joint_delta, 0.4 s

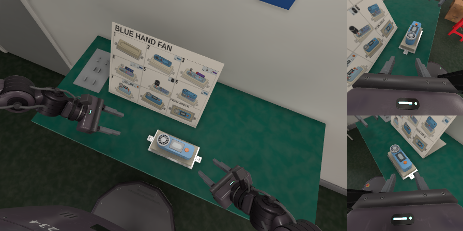R joints 60 99 -93 136 -23 5 -123, 355 -201 155, 36 62 -70, 86 -50 0, 51. L joints 90 82 -124 127 -21 10 -127, 380 141 139, 23 -73 -64, -95 -30 -1, 57. Torso joints 731. Base. Camera 227 -87 776, 38 9 -92, 38 -92 6

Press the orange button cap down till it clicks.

R500525505505495521495531 L500499500499500500500500 B500500500
